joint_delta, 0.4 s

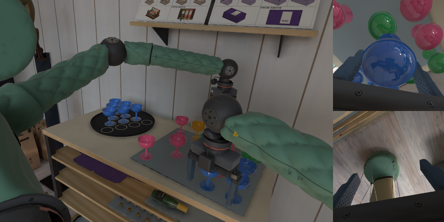R joints 96 59 -79 141 -76 98 -97, 482 -206 235, 0 0 -100, 0 -100 0, 110. L joints 111 18 -111 72 113 -83 102, 932 28 256, 0 0 -100, 81 -59 0, 85. Torso joints 644. Base. Camera 81 -407 611, 68 63 -37, 69 -72 6

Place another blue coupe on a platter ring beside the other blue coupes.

R499503500500500500497500 L510596483590479514504497 B500500500
